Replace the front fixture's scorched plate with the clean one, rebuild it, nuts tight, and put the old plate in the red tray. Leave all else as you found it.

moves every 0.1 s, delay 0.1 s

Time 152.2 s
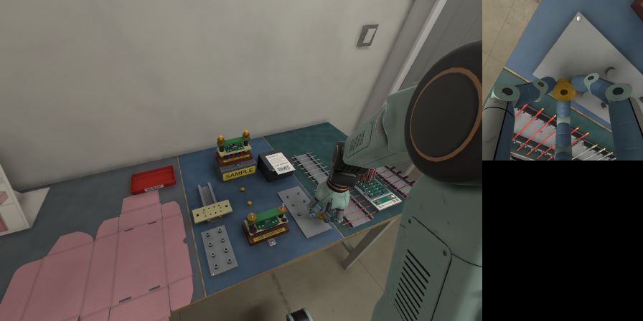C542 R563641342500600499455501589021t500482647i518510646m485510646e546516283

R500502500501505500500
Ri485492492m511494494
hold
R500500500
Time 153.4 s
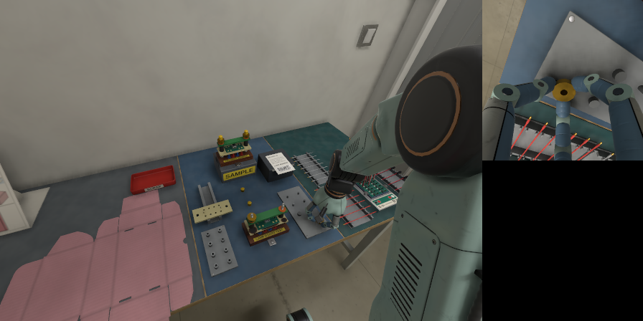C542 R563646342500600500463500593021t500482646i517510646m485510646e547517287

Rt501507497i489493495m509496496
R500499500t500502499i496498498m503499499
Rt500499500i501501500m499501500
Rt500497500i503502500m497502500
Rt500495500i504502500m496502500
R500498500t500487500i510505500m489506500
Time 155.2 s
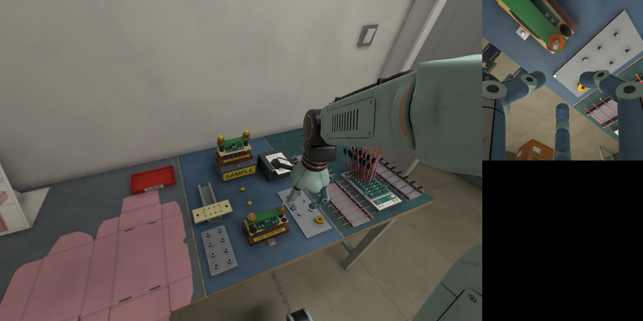C542 R537615337501600500585499553046t500469647i527516647m474515647e542509261

R448501491500550502500
R449501491500549502500
R455504492499549501500
R463508494499548501500
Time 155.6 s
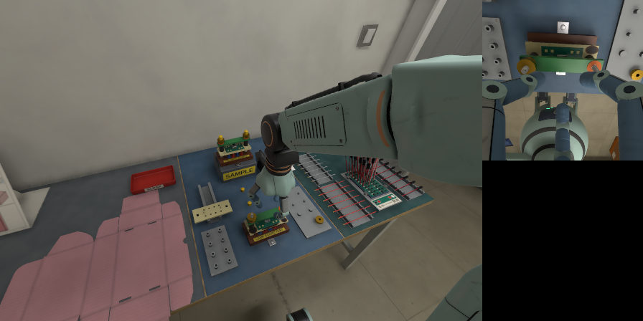C542 R515614333501600501598500481046t500469647i527516647m474515647e542509261

R478513497500541501500
R491516499500532501500
R498510500500517501500
R500504500500506501500
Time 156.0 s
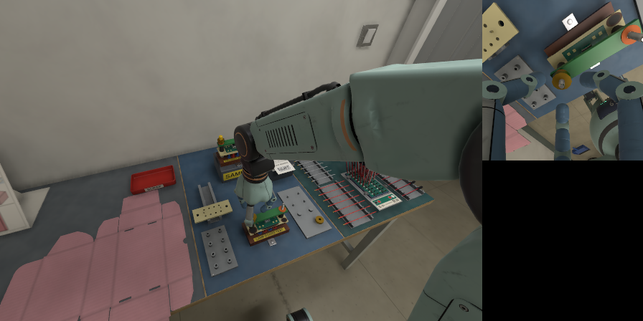C542 R504619331501600500570500429046t500469647i527516647m474515647e539510266

hold
hold
R500504500500501500500t500505500i496497500m505498500
R500509500500502500500
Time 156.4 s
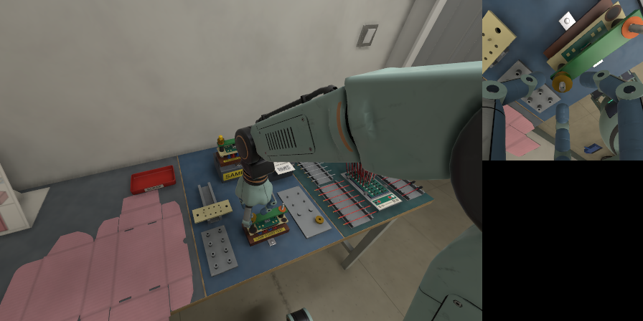C542 R504620331500600500566500425046t500469647i527516647m474515647e539510267

R500510500t500505500i496497500m505497500
R500509500500501500500t500505500i496497500m505497500
R500507500t500505500i496497500m505497500
R500505500t500505500i496497500m505497500
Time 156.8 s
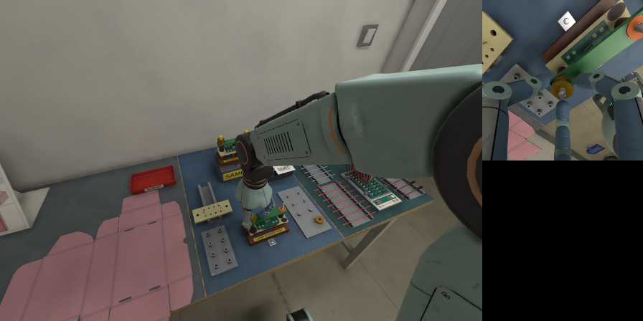C542 R504624331500600500564500423035t500475647i522513647m479512647e538511268

R500502500500498500500t500505500i495498500m505497500
R500500500500497500500t500505500i495498500m501499500
R500500500500496500500t500505500i495498500
R500500500500495500500t500501500i499499500m502499499
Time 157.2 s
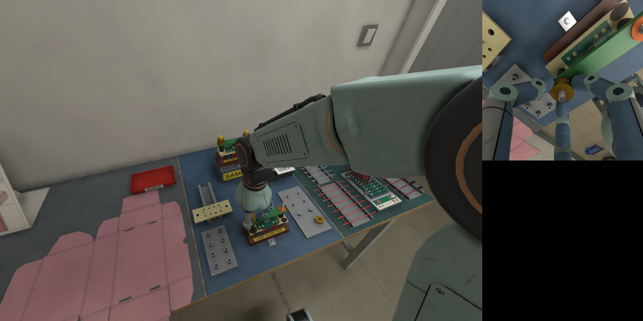C542 R504625331500600500566500425025t500480647i518510647m482510647e538511269

R500500500500492500500t500506497i494496497m509495496
R500501500500487500500t500510495i489493494m515492493
R500501500500476500500i489492493
R500500500500464500500
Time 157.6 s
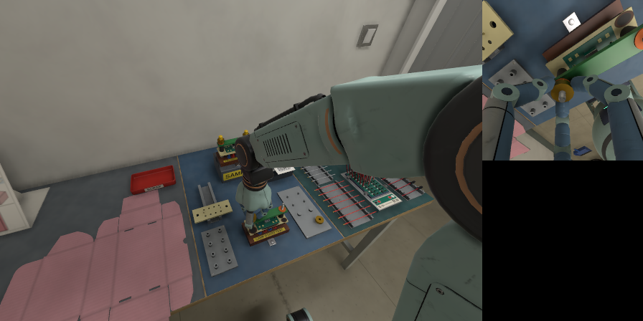C542 R504625331500600500575500434022t500481647i516511647m483509647e538511269

R500500500500455500500
R500500500501448500500
R500500500501444500500t500510495i490491494
R500500500500444500500t500512494i488490493m515492492
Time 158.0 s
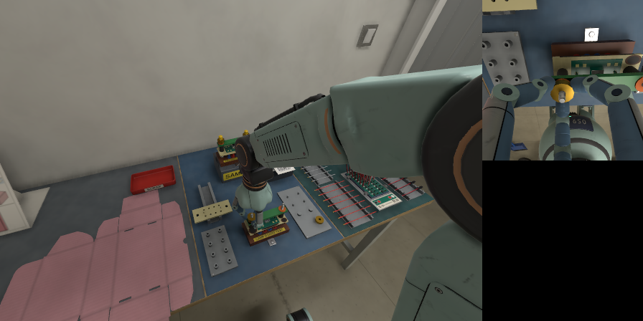C542 R504625331500600500600500492021t500481647i515510646m483509647e538511269

R500500500500445499500t500513494i486490492m516491491
R500499500500444499500i485490492m517490491
R500499500500444500500
R501500500500444500500
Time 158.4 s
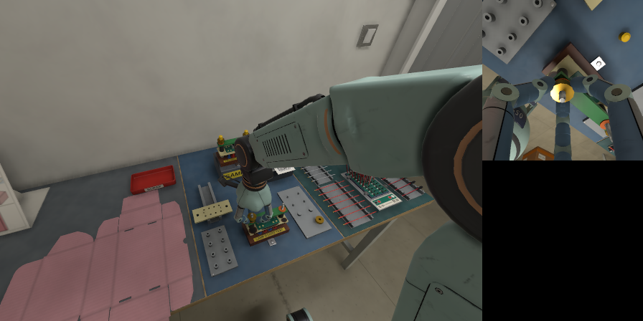C542 R504625331500600500573500569021t500481646i516510646m484510646e538511269

R501499500500443500500
R500499500500445500500
R500500500500444500500
R500500500500444500500
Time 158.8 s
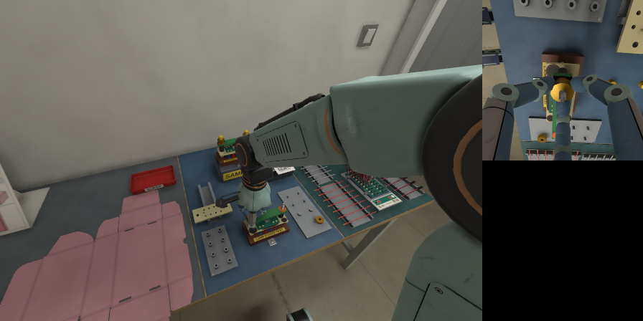C542 R504625331500600500498500600021t500481647i516510646m485510646e538511269

R501499500501444500500t500514494i485489491m515490492
R501499500501445500500
R501500500500444499500
R500500500500445499500
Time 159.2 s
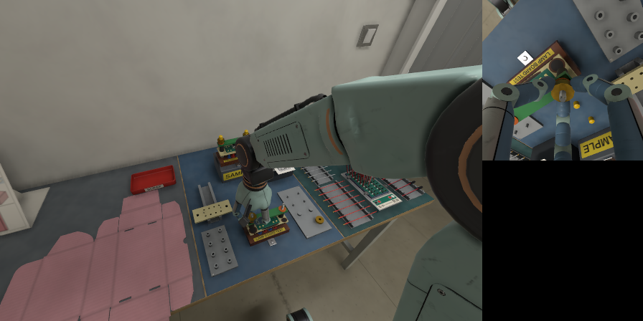C542 R504625331500600500424500565021t500482646i516510646m484510647e538511269

R500500500500444500500
R501500500500444500500
R501500500501443499500
R501500500501443499500
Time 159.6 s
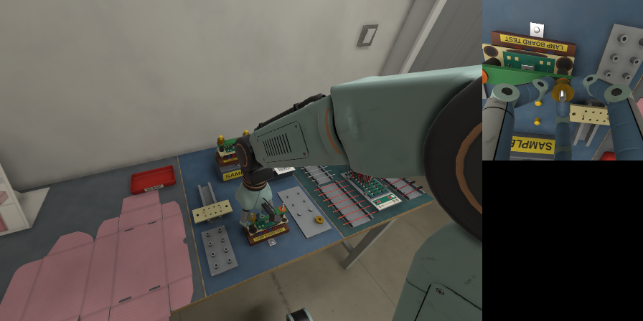C542 R504625331500600500401500488021t500482647i516510646m484510647e538511269

R501500500500443500500
R500500501500443500500
R500500501500445500500
R500499500501445499500
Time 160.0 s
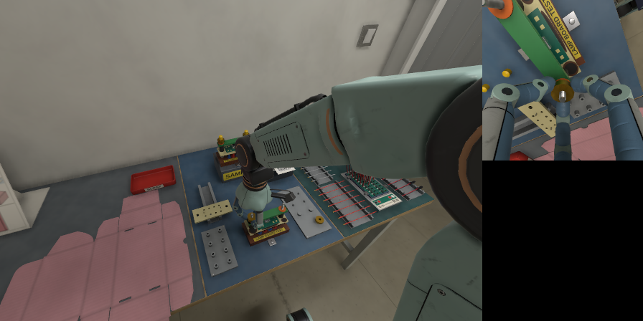C542 R504625331500600500435500424021t500482646i516510646m484510647e538511269

R500500500501444499500
R501500500500446500500
R501499501500467500500
R500500501500488500500
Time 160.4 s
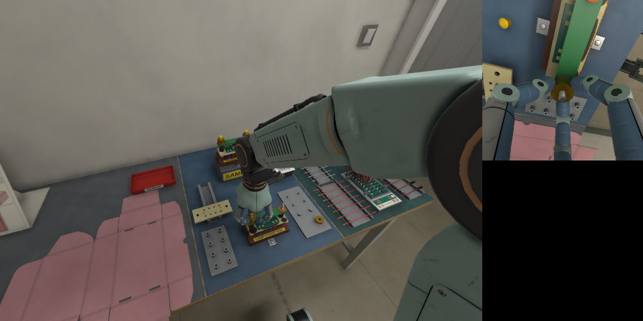C542 R504625331500600500520500402021t500482647i515510646m484510647e538511269

Ri487488491
Rt500511495i489489493m514491493
Rt500509496i491491495m511493494
R500500500500502500500t500503499i497497499m504497499
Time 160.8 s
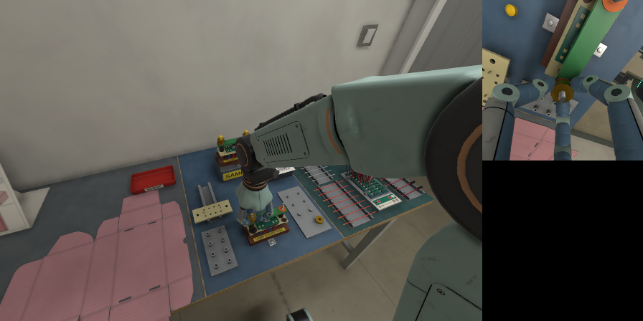C542 R504625331500600500531500405021t500482647i515510646m484510647e538511269

R500500500500504500500t500499500i501501500m499500500
R500500500500508500500t500497500i502502500m497501500
R500500501500513500500t500495500i504503500m496502500
R500500501500524500500
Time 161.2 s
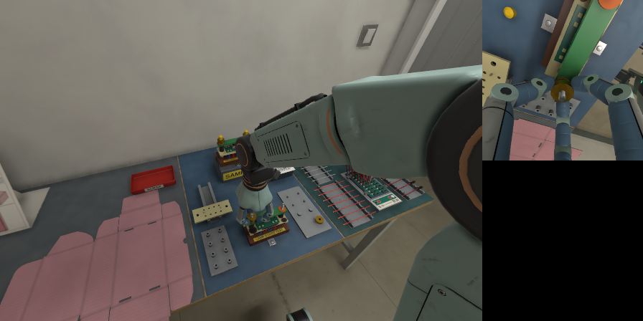C542 R504625331500600500525500403025t500480647i517511647m482511647e538511269

R500500500500536500500i502501500
R500500499500546500500
R500500500500552500500i501500500
R500500500500556500500m500500499
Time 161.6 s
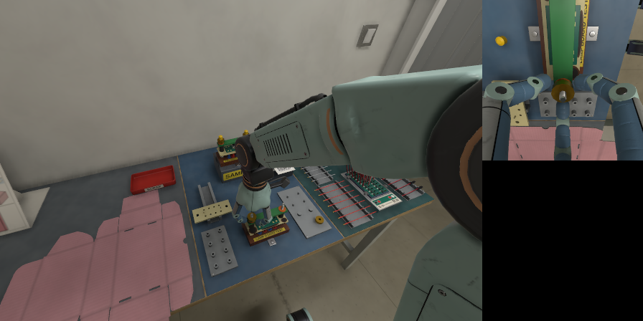C542 R504625331500600500476500403032t500476647i520513647m479512647e538511269

R500500500500557500500
R500500500500556501500
R500500500499557501500
R500500500499556500500
